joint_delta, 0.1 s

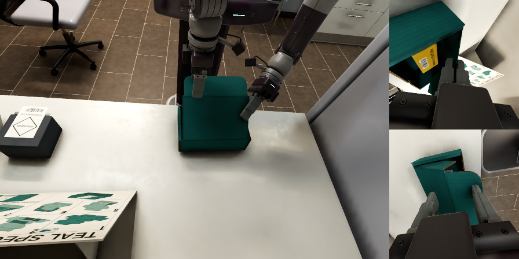R joints -18 33 6 115 0 24 108, 416 -76 201, 3 1 -100, -100 0 -3, 62. L joints 2 33 51 99 138 56 -64, 464 79 127, 60 -53 -60, 71 1 71, 8. Torso joints 745. Base. Camera 845 -141 607, -55 11 -83, 4 99 10

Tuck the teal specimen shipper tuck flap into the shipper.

R503524532509509402488499 L501500497500493497507496 B500500500
